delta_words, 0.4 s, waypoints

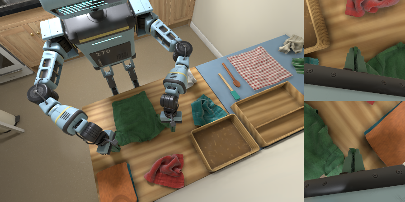R -229 802 134, 33 92 -20, -13 -17 -98, 4. L 82 814 246, 14 90 -41, -98 20 10, 4. Base. Camera 1704, -4 88 47, 100 5 0

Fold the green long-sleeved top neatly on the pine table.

R left 41 up 14 away 3 ccw 7 tipleft 4 open 2 L right 14 up 16 away 29 tipaway 5 cw 13 tipright 1 close 3 B500500500
